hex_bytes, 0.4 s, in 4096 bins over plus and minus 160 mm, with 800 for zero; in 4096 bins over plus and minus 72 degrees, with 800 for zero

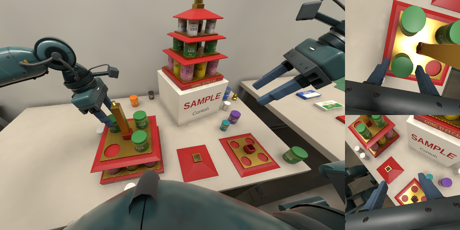R 231 164 258, -51 84 18, 34 0 94, 67. L -214 283 286, 20 98 4, 19 0 -98, 58. Base. Head -10 44. Camera 1198, 0 69 72, 100 0 0

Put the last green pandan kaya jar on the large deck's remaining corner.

38C8A17FF80284380264062281D67181F7FE76A71D800800800800800
